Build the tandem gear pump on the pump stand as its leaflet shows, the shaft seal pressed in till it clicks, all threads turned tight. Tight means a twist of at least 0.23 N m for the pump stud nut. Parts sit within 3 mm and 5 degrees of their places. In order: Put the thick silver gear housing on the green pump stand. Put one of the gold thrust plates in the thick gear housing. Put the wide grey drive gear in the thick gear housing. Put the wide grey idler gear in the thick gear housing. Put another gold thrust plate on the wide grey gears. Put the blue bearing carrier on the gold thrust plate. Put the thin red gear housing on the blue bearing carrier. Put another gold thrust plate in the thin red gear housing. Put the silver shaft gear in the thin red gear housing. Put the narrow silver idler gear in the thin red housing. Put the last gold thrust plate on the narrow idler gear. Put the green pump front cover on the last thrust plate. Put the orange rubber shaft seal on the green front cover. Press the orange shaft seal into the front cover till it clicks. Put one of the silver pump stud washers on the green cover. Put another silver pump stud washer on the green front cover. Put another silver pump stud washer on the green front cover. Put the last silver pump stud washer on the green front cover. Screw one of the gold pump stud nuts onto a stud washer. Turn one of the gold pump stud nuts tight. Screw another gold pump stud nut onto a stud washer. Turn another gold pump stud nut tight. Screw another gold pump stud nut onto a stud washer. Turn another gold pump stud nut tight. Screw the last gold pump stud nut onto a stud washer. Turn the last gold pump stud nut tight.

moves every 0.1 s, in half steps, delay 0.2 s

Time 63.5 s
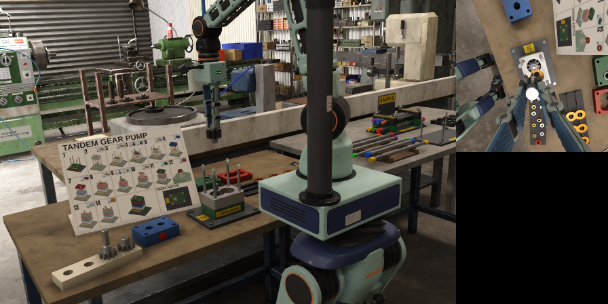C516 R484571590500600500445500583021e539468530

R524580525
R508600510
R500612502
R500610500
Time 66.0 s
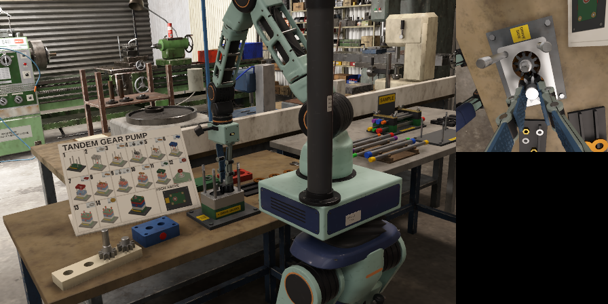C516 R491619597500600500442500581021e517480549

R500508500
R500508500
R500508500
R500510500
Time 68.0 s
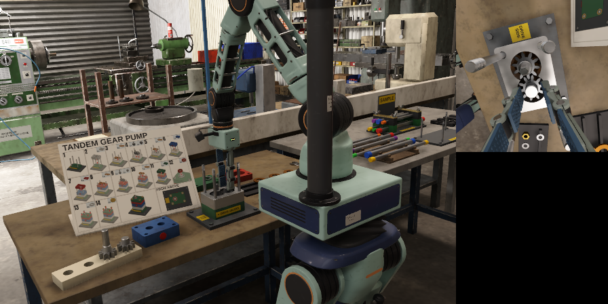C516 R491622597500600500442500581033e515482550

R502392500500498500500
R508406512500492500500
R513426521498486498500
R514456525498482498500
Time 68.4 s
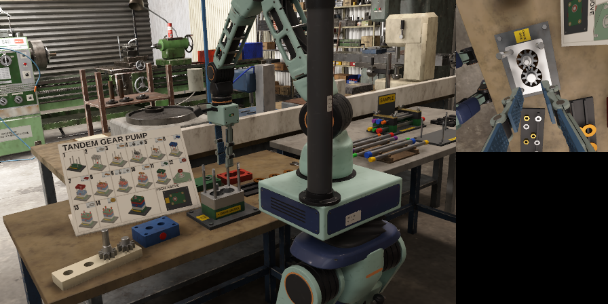C516 R491601597499600501441499581033e526473540

R512484522498482500500
R511498520500486500500
R511502520500486498500
R517502531500476498500
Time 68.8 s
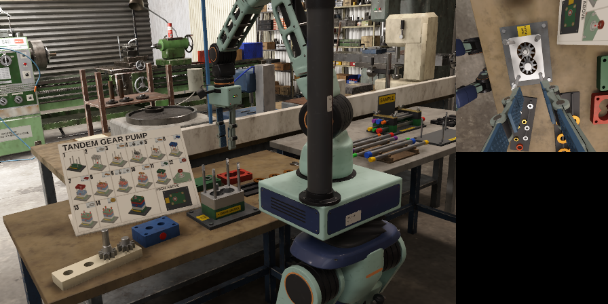C516 R494590602499600500432499573033e531471539

R524506547500466500500
R534516561500458500500
R537524567500452500500
R537532569500448500500
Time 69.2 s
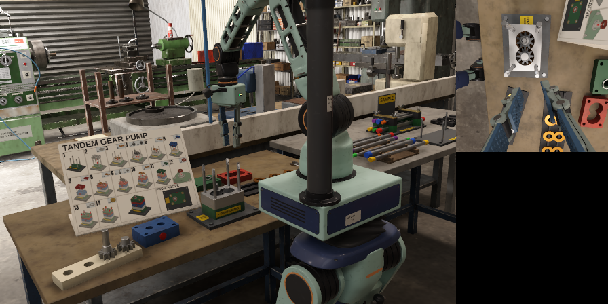C516 R498591609500600500420500560033e530473543

R539538568500450500500
R537544565502452502500
R537550567502450502500
R537552567502450500500
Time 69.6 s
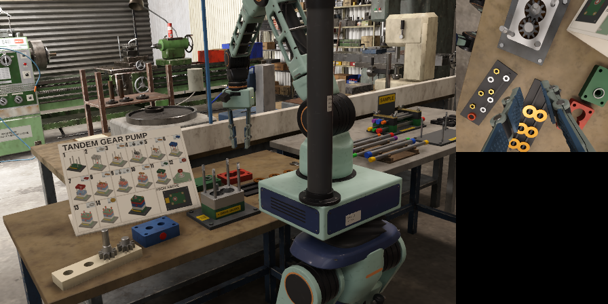C516 R506597623500600499404500527033e528478555

R535550565502452500500
R536552563502452500500
R536552563502452500500
R535552565502452500500
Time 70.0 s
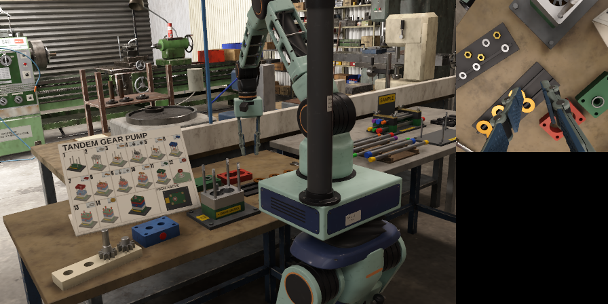C516 R514609638500600499400500490033e530486570

R534554563502456500500
R528564550502466500500
R519570532502476500500
R509558516502486500500
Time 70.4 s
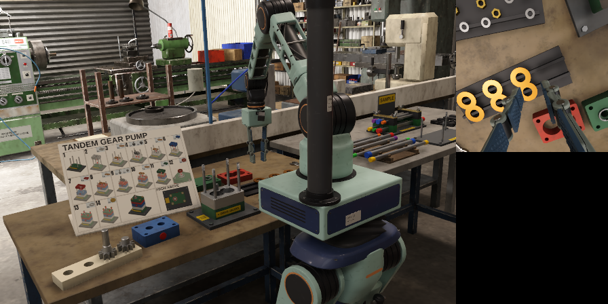C516 R521620652500600499410500456033e534497584

R501538506
R500518500
hold
R500500500
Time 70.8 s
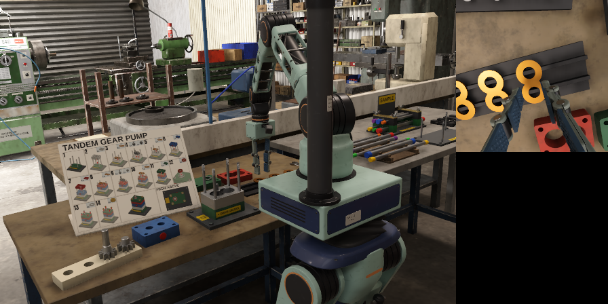C516 R524633656500600500416500446033e536505591

hold
R500502500500500500523
R500508498
R500516498
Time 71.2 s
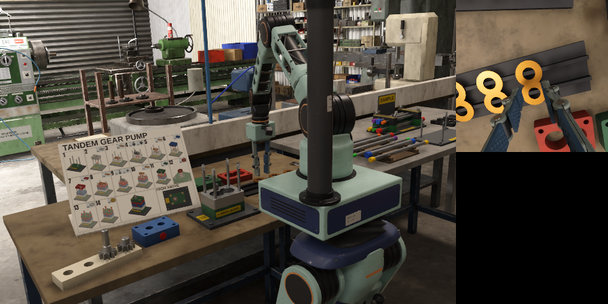C516 R524633656500600500416500446033e535506591

R500522498
R500526498
R500528498
R500524498
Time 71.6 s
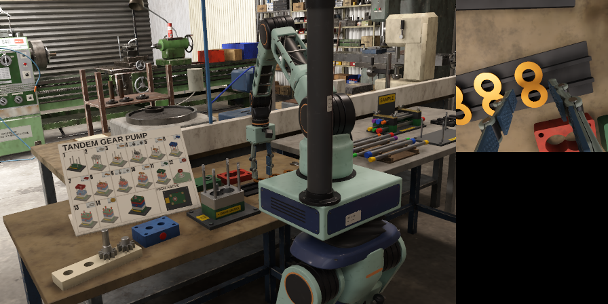C516 R524636656500600500416500446056e535507592

R500516498
hold
hold
hold
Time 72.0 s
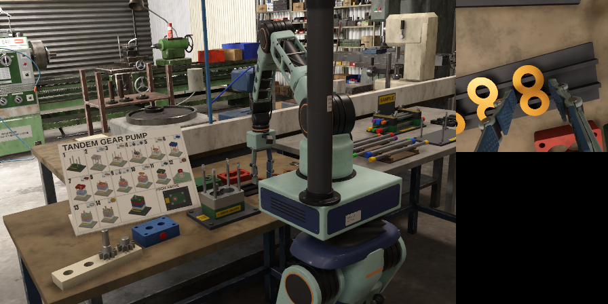C516 R524641656500600500416500446056e535510594

R500500500500500500485
hold
hold
hold
hold
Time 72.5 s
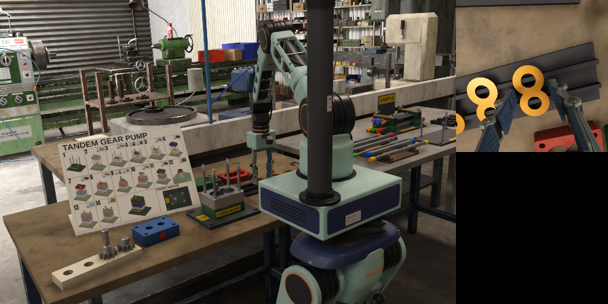C516 R524642656500600500416500446050e535510594

hold
R500492500500500500496
R498480500
R495458495500504500500
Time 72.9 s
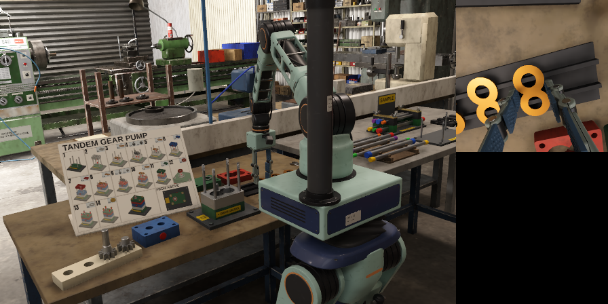C516 R524641656500600500416500446043e535510594

R491436484500512500500
R483422469500522500500
R474426453498534500500
R463434443498542500500
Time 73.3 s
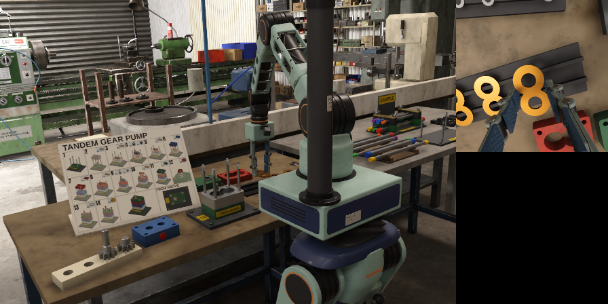C516 R523631653499600501413500451043e535504590

R462440438498544500500
R464444439498544500500
R464442439498544500500
R462442437498544500500
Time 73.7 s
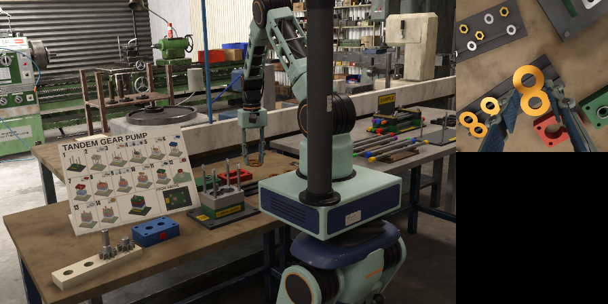C516 R515617641499600501402499480043e530491577

R462444437498544500500
R464444439498544500500
R464446439498544498500
R460450436498546498500
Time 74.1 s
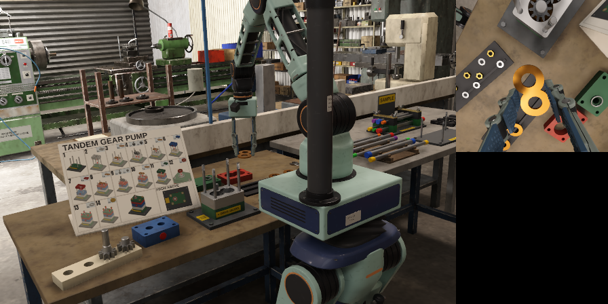C516 R507604627499600501401499514043e528482562

R459456434500548500500
R461464432500550500500
R461474432498550500500
R462484438498544500500
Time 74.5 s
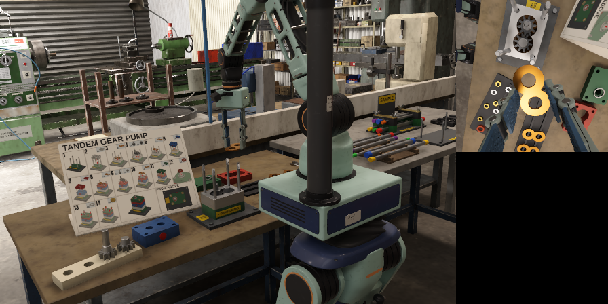C516 R499594613500600501412499547043e528475548

R470492452498536500500
R479496468500524502500
R489498482500514502500
R491502484498512500500
